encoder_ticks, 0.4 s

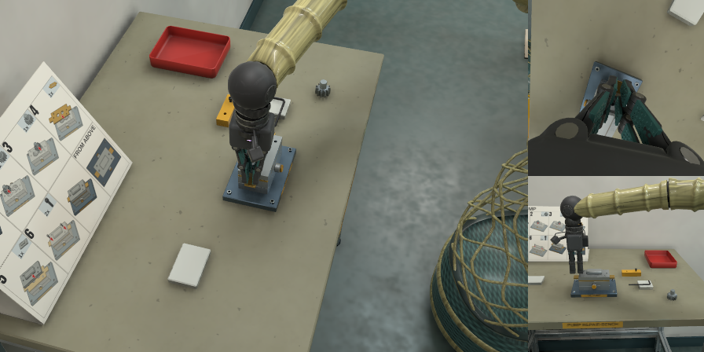R joints 115 2 61 62 125 79 -24, 879 142 99, 1 -1 -100, 96 -26 1, 9. Torso joints 505. Camera 931 1039 1132, -6 -65 -76, -100 8 0
3351,2067,2737,2757,3468,2943,1774,9,505

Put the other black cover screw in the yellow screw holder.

3330,2096,2800,2792,3414,2970,1303,0,505
